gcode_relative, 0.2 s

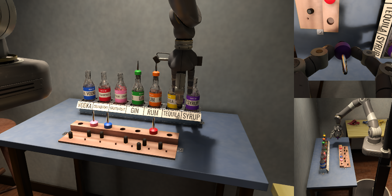R 538 -262 174, 4 1 -100, 96 29 5, 26, tips 0 -26 175, 30 99 175, 0 23 178, -30 96 176. Camera -139 -516 406, 82 48 -31, 51 -86 1

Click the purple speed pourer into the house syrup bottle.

G91 G1 X25.5 Y-6.7 Z34.9 A-0.1 B-0.2 C0.1 S11.3
